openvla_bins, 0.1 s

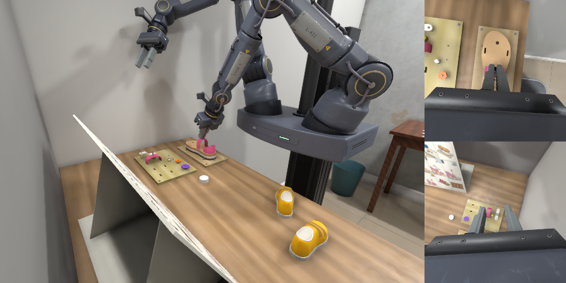R -253 -283 753, -33 93 -16, -84 -21 50, 35. L -43 -27 884, -34 66 67, 77 -22 60, 3. Base. Camera 1173, 2 -93 -37

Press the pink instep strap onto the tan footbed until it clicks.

128 128 128 128 128 128 82 128 128 128 128 128 128 0 128 128 128
